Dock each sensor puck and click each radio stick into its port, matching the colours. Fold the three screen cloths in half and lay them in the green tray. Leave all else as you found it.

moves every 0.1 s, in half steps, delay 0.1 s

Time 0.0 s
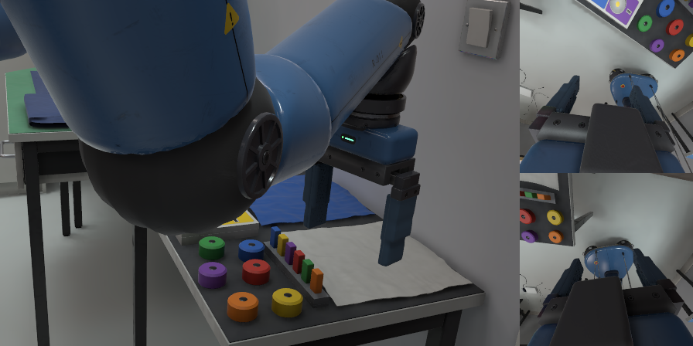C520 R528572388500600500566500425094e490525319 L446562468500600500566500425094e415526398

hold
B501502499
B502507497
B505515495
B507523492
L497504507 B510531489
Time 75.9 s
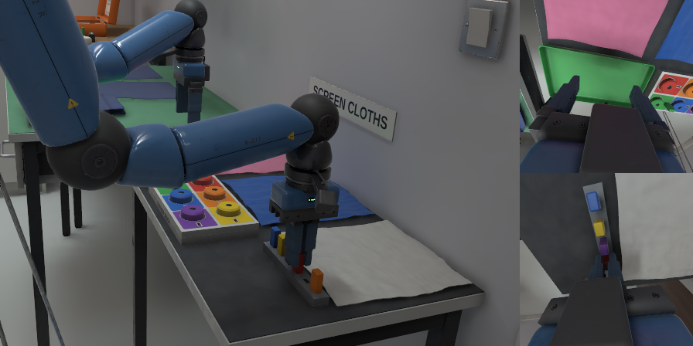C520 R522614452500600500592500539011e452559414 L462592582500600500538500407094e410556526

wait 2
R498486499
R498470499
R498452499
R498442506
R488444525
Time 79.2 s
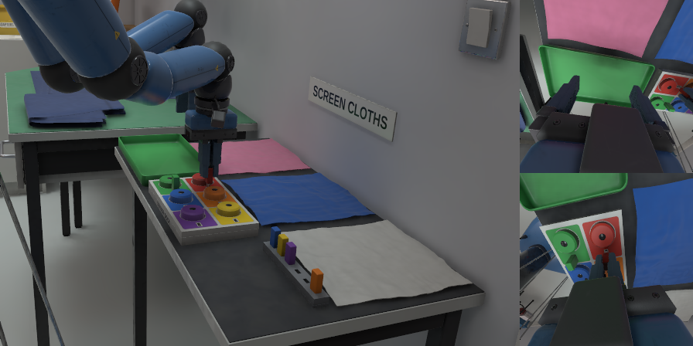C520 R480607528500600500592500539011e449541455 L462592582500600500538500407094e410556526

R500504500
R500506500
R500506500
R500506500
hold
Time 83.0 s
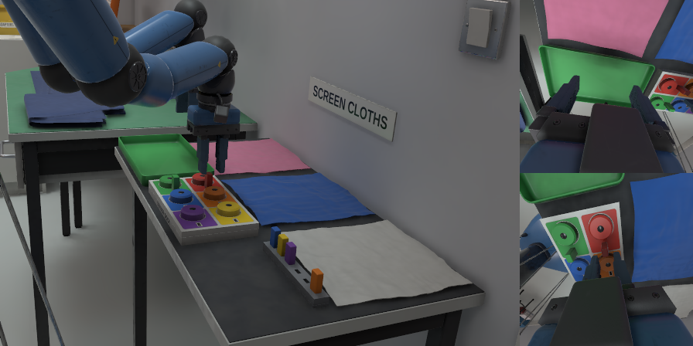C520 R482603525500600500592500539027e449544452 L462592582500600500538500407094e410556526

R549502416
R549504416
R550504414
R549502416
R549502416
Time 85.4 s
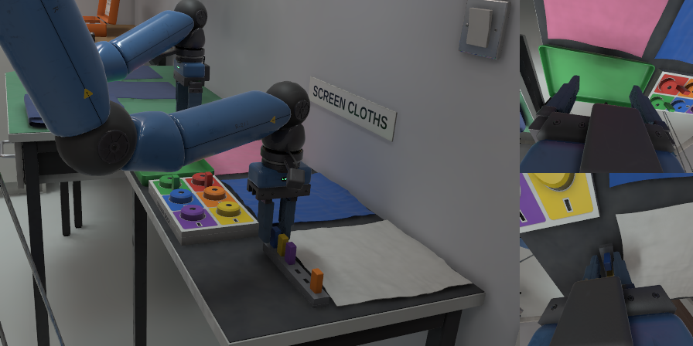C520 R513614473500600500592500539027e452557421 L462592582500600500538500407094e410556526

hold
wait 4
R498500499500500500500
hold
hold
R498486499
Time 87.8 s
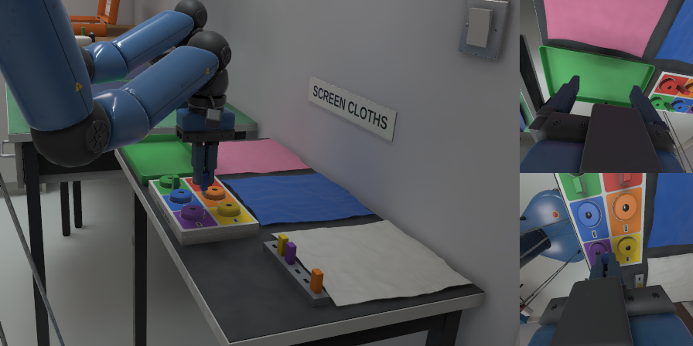C520 R478599498500600500592500539011e441558429 L462592582500600500538500407094e410556526

R475526518
R491532507
R498528499
R501518498
R501510498
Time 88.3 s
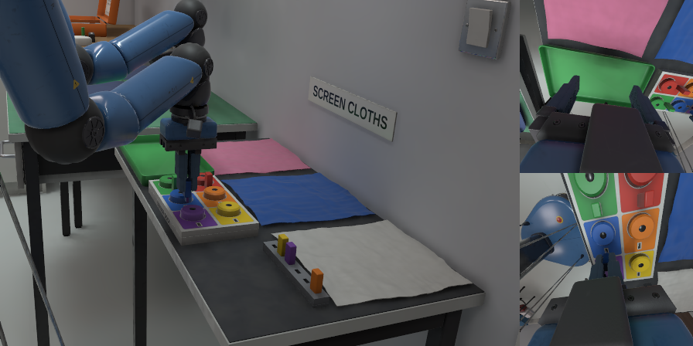C520 R472606503500600500592500539011e439558430 L462592582500600500538500407094e410556526

hold
hold
hold
R500500500
R499502502
R499504502
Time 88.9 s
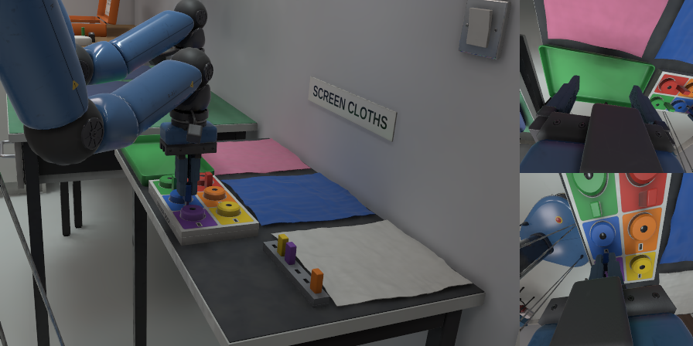C520 R472608503500600500592500539011e439558430 L462592582500600500538500407094e410556526

R500504500
R500506500
R500506500
hold
R501502498
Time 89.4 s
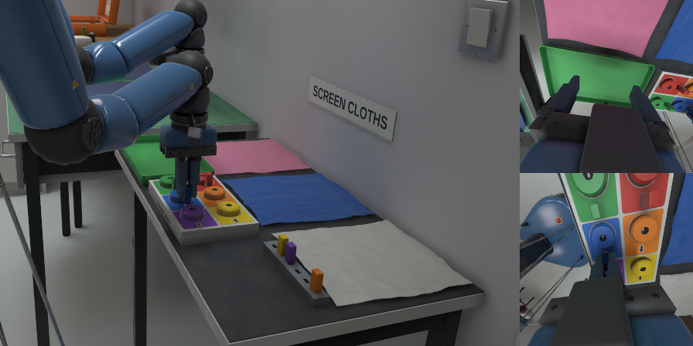C520 R472609503500600500592500539011e439558430 L462592582500600500538500407094e410556526

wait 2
R501508498
R501514498
R501516498
R501518498
R501520498
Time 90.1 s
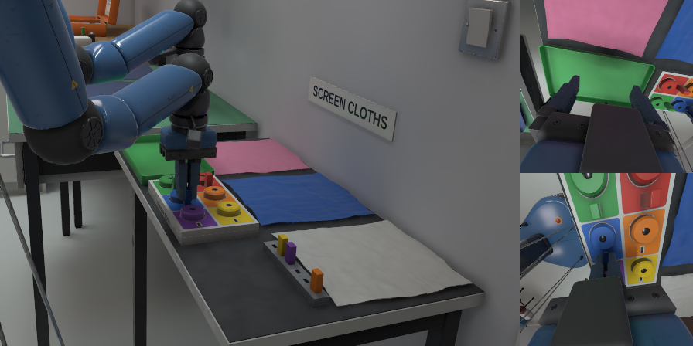C520 R472610503500600500592500539011e439558430 L462592582500600500538500407094e410556526

R501522498
R501518498
R501520498
R501522498
hold
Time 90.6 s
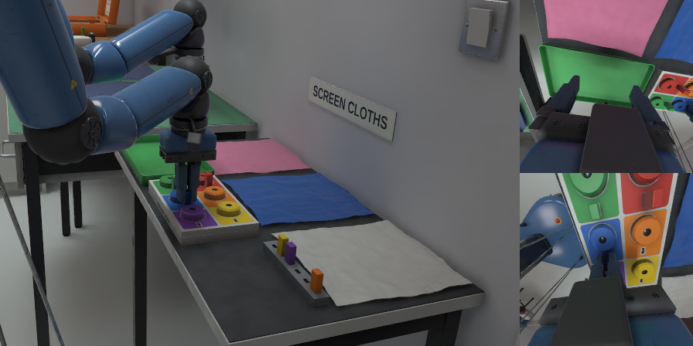C520 R472611503500600500592500539011e439557430 L462592582500600500538500407094e410556526

hold
R501512498
R501504498
R501500498
R501494498
hold
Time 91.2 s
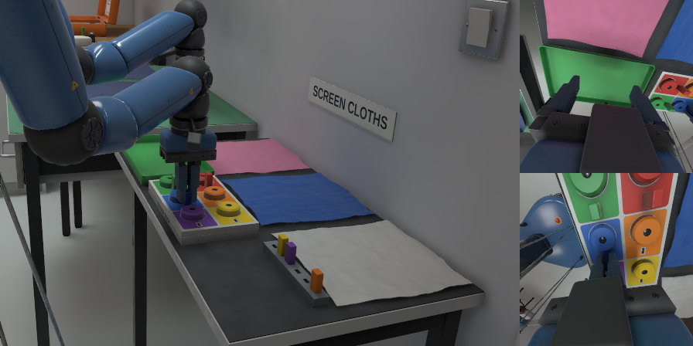C520 R472611503500600500592500539011e439558430 L462592582500600500538500407094e410556526

hold
R500496500
R500496500500500500516
hold
hold
hold
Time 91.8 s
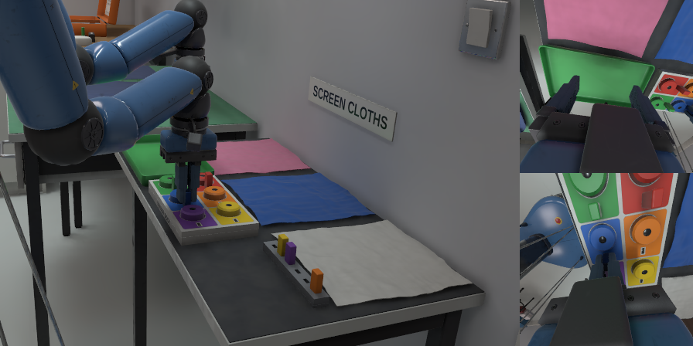C520 R472611503499600500592500539011e439558430 L462592582500600500538500407094e410556526

R501498498
hold
hold
hold
R498484499
R501468498
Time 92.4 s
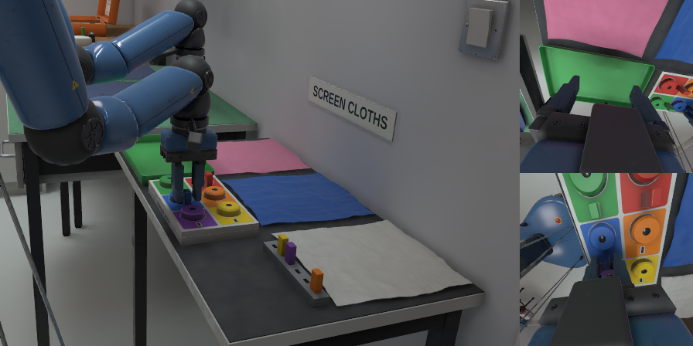C520 R472611503499600500592500539027e439558430 L462592582500600500538500407094e410556526

R512462486
R528464468
R543480448
R557494435
R562502426
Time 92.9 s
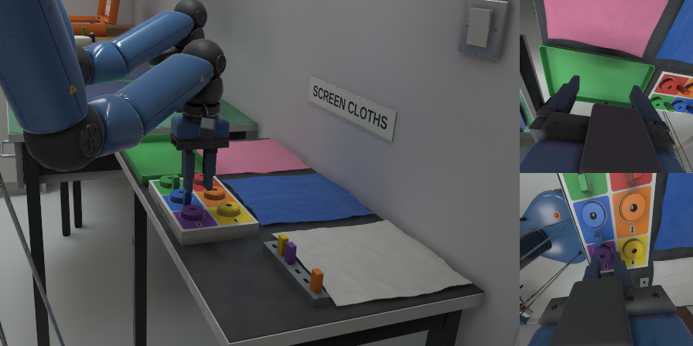C520 R479603494499600500592500539027e440559427 L462592582500600500538500407094e410556526

R562502426
R562502426
R564500429
R564502429
R564502427
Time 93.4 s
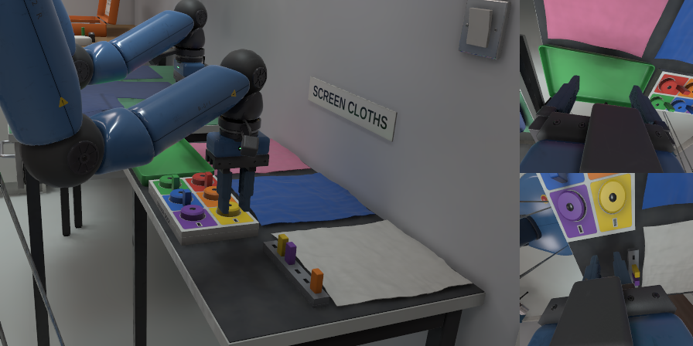C520 R496603474499600501592501539027e442561418 L462592582500600500538500407094e410556526

R562502426
R562502426
R564502429
R564500429
R561500430
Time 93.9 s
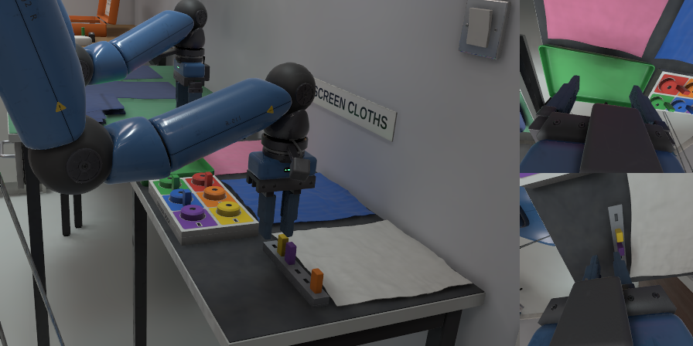C520 R514604454499600501592501539027e447561413 L462592582500600500538500407094e410556526

R558504433
R549512442
R538522455
R521532476
R507536492
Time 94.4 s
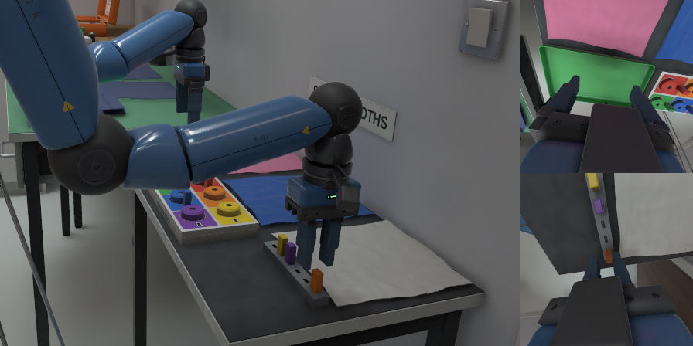C520 R527608439499600500592501539027e453559410 L462592582500600500538500407094e410556526

R501530498
R500522500
hold
R497502501
hold
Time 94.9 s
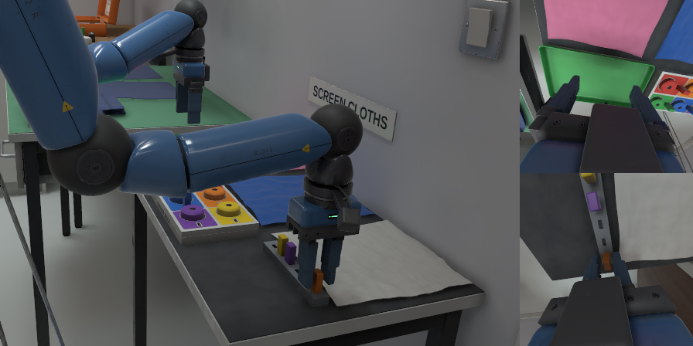C520 R528614438499600500592501539027e453559410 L462592582500600500538500407094e410556526

R500500500
R500500500500500500473
hold
hold
hold
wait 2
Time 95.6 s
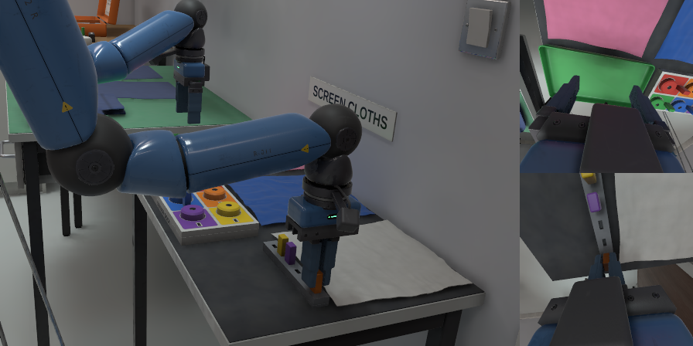C520 R528614438499600500592500539011e453559410 L462592582500600500538500407094e410556526

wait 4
R498498499
hold
hold
R498484499500500500500
R498466499
R498448499
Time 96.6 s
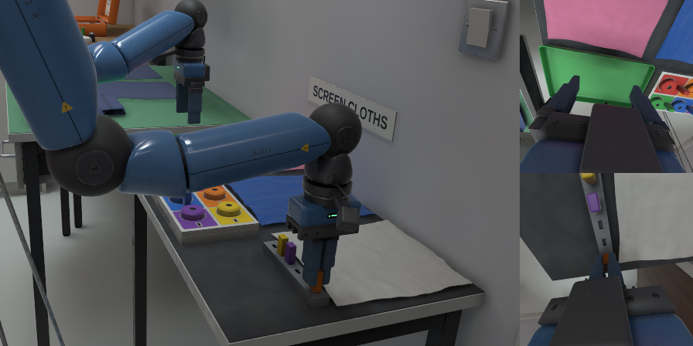C520 R528613438500600500592500539011e453559410 L462592582500600500538500407094e410556526

R496438505
R484446528
R471462555
R458482576
R453494584
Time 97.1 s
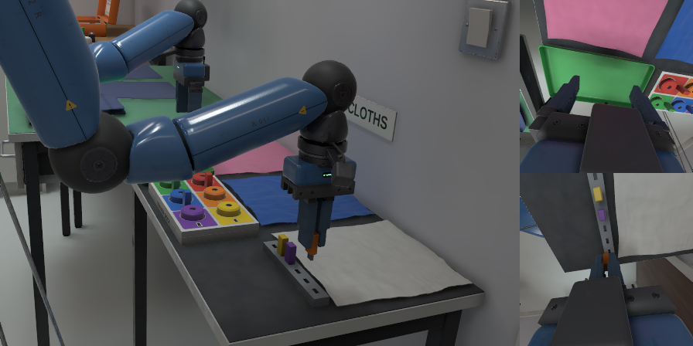C520 R524599444500600500592500539011e453559412 L462592582500600500538500407094e410556526

R452500586
R452502586
R452502586
R452500586
R452500586
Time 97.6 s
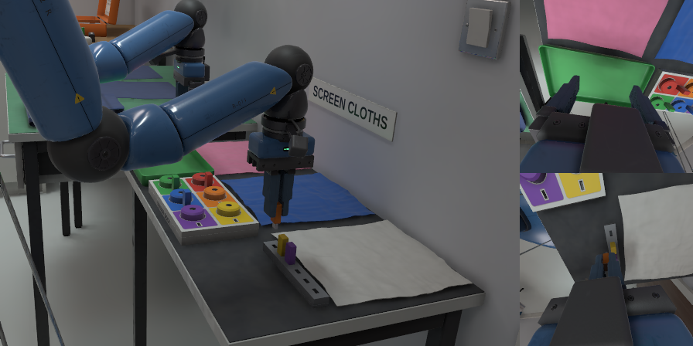C520 R511599468500600500592500539011e450558419 L462592582500600500538500407094e410556526

R452500586
R450500586
R452500586
R453500584
R454500581
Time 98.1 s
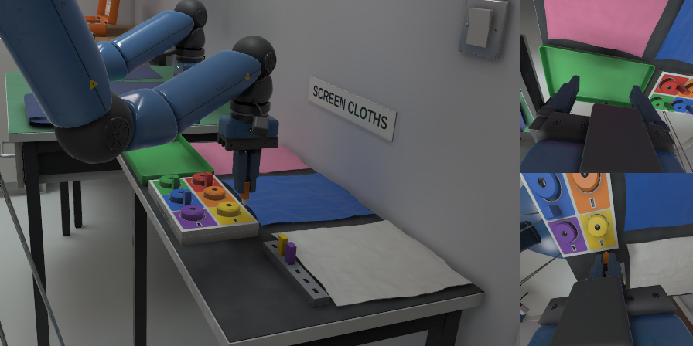C520 R498599492500600500592500539011e449555430 L462592582500600500538500407094e410556526

R460504572
R468512558
R479524535
R491534516
R498532504
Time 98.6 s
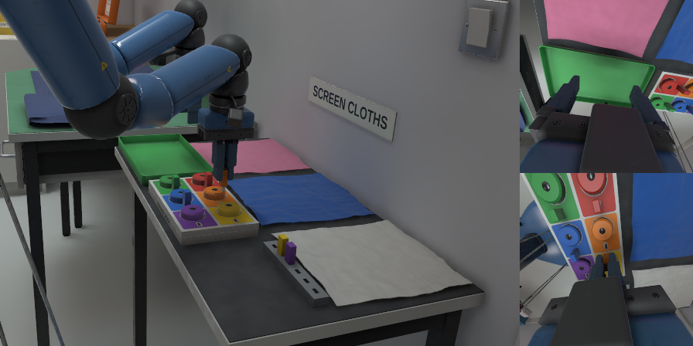C520 R488602509500600500592500539011e449551440 L462592582500600500538500407094e410556526

R500522500
hold
R499502497
hold
hold
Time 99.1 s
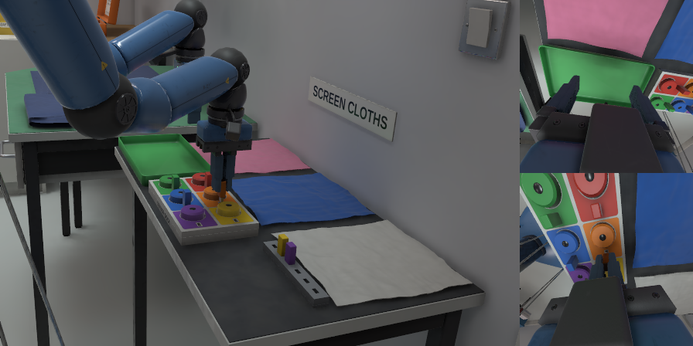C520 R488607510500600500592500539011e448551440 L462592582500600500538500407094e410556526

R500500500
R500502500
R500504500
R500506500
R500506500
R500504500
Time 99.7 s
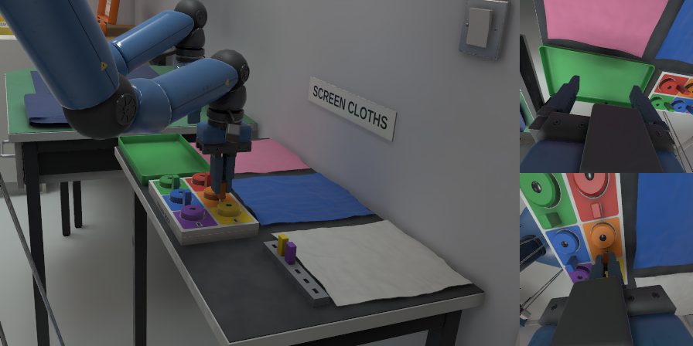C520 R488608510500600500592500539011e448551440 L462592582500600500538500407094e410556526

hold
R501502498
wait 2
R499508497
R499514497
R499516497
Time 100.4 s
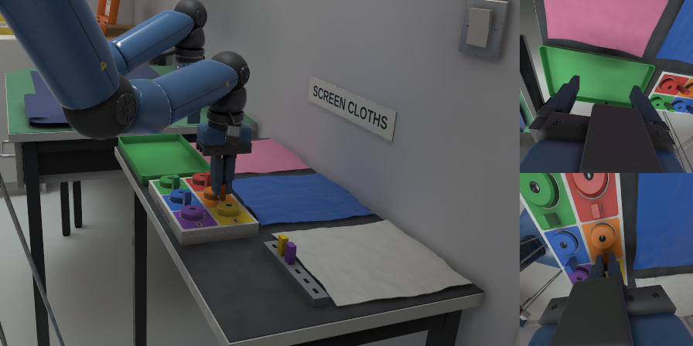C520 R488609510500600501592500539011e448551440 L462592582500600500538500407094e410556526

R499518497
R501522498
R501524498
R499524497
R499520497
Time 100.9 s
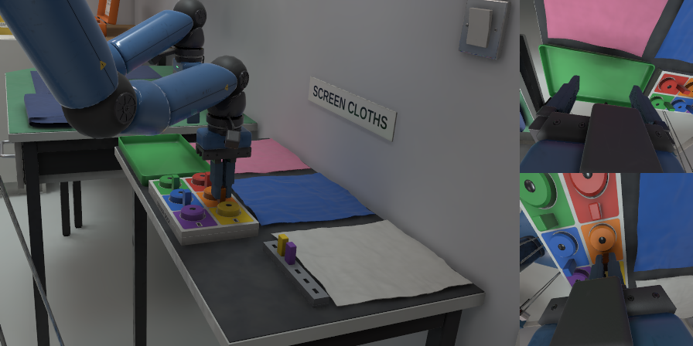C520 R488611510500600501592500539011e449551440 L462592582500600500538500407094e410556526

hold
hold
R499512497
R499504497
R499498497
R499494497
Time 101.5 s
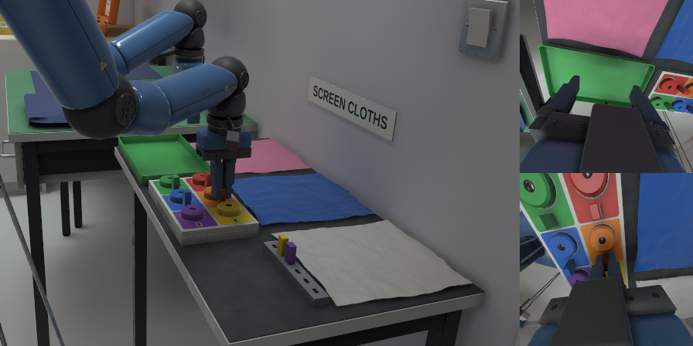C520 R488611510500600500592500539011e448551440 L462592582500600500538500407094e410556526

hold
hold
hold
R501496498498500499516
hold
hold
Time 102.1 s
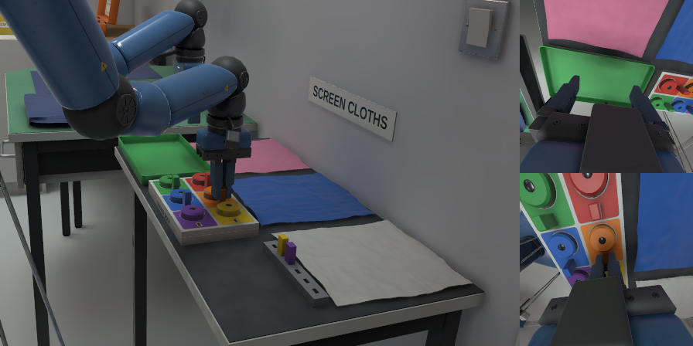C520 R488611510500600500592500539011e448551440 L462592582500600500538500407094e410556526

hold
R500498500500500500500
hold
hold
hold
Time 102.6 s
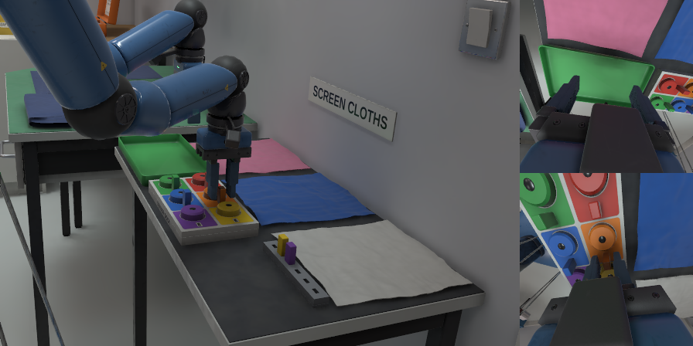C520 R488611510500600500592500539027e448551440 L462592582500600500538500407094e410556526

hold
R498484499
R502468496
R509460484
R517464470
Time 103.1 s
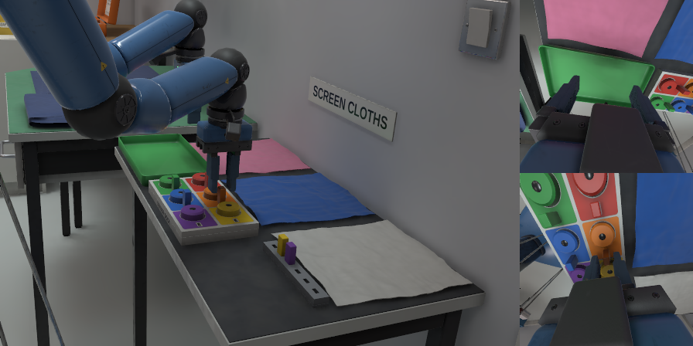C520 R488606509500600500592500539027e448551440 L462592582500600500538500407094e410556526

R532478448
R543494431
R547502422
R548504420
R548502420
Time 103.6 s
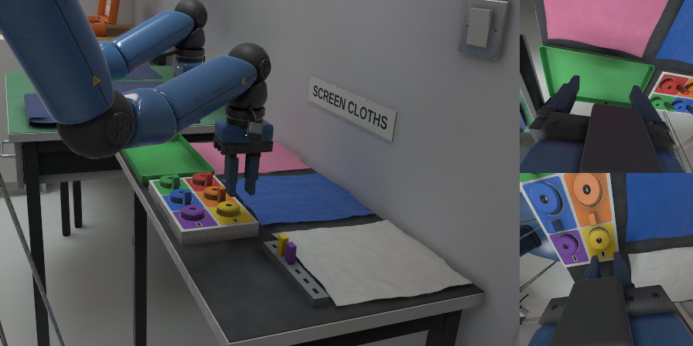C520 R498603492500600500592500539027e449555431 L462592582500600500538500407094e410556526

R547502422
R547502422
R549502423
R546504424
R542504429
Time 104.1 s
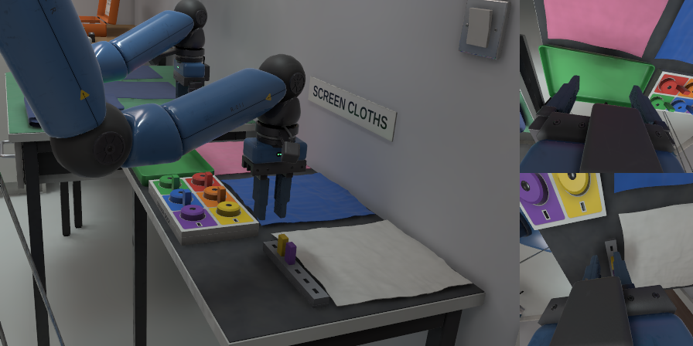C520 R511604471500600500592500539027e451558421 L462592582500600500538500407094e410556526

R534514443
R525526459
R514534476
R506536491
R500530500
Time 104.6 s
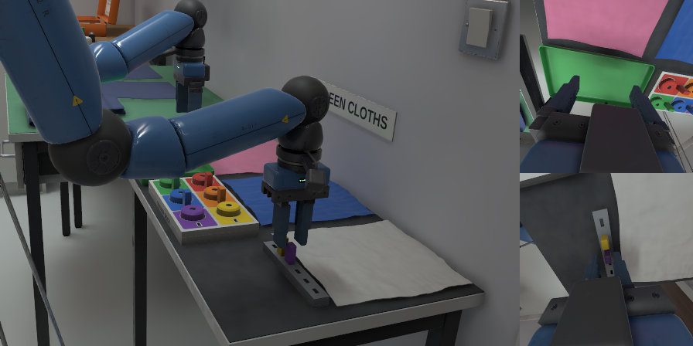C520 R519610459500600500592500539027e452559416 L462592582500600500538500407094e410556526

R499520502
R500510500
hold
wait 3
R499498502500500500473
hold
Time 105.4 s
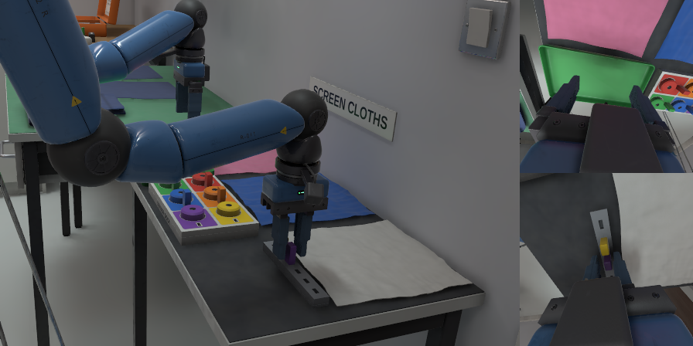C520 R519614459500600500592500539027e451559416 L462592582500600500538500407094e410556526

hold
hold
hold
hold
hold
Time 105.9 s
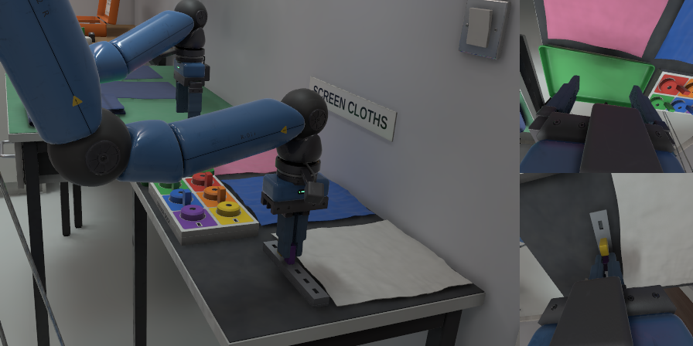C520 R519614459500600500592500539011e451559416 L462592582500600500538500407094e410556526

hold
R499486497
R499470497
R498450499
R495440502
R474446515
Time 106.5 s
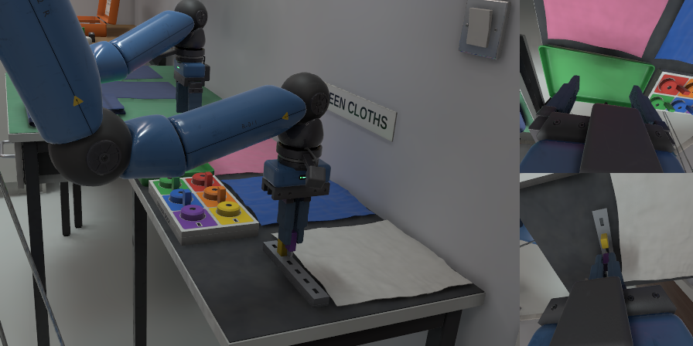C520 R519606459500600500592500539011e452559416 L462592582500600500538500407094e410556526

R450460532
R433480544
R423494551
R418502553
R419502551
